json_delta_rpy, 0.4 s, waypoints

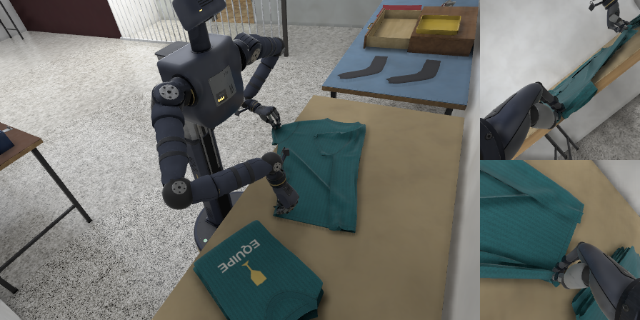R 443 -143 54, -40 -5 -92, 91 11 -40, 0, tips 16 38 126, 22 52 126, 8 51 126, -12 47 122, -28 49 109. L 134 303 20, 62 -6 -78, -78 8 -62, 0, tips 6 -49 120, 21 -48 125, 3 -61 131, -11 -42 119, -28 -49 109. Base. Camera 859 -744 942, -53 54 -66, 79 59 -15

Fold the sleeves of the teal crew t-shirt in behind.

{"right": {"position": {"x": -7.5, "y": -1.7, "z": 0.6}, "rotation": {"roll": 0.2, "pitch": -2.0, "yaw": 0.0}, "thumb": {"thumb_x": 6.2, "thumb_y": 47.6, "thumb_z": -28.9}, "index": {"index_x": -3.5, "index_y": -26.6, "index_z": -14.1}, "middle": {"middle_x": -3.1, "middle_y": -13.8, "middle_z": -7.3}, "ring": {"ring_x": 0.0, "ring_y": 0.2, "ring_z": 0.0}, "little": {"little_x": 0.1, "little_y": 0.2, "little_z": 0.0}}, "left": {"position": {"x": -13.2, "y": -1.8, "z": 1.4}, "rotation": {"roll": 0.0, "pitch": 0.6, "yaw": 0.0}, "thumb": {"thumb_x": 13.9, "thumb_y": -32.3, "thumb_z": -20.9}, "index": {"index_x": -3.2, "index_y": 24.0, "index_z": -13.3}, "middle": {"middle_x": 1.8, "middle_y": 28.1, "middle_z": -14.9}, "ring": {"ring_x": 0.0, "ring_y": 0.1, "ring_z": -0.1}, "little": {"little_x": 0.5, "little_y": -0.8, "little_z": 0.0}}}
